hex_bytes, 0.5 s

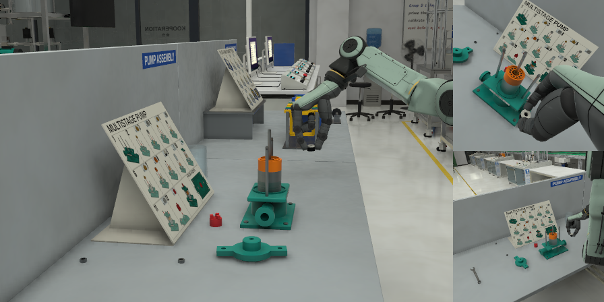R 213 275 1446, 1 99 -16, -100 0 -2, 5, tips 20 40 148, 21 74 150, 9 53 78, -13 50 70. Base. Camera 448, 0 20 98, 100 1 0

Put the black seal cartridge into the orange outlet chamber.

983C964698628115D1FFF800800800800800800800800800800800800800800800
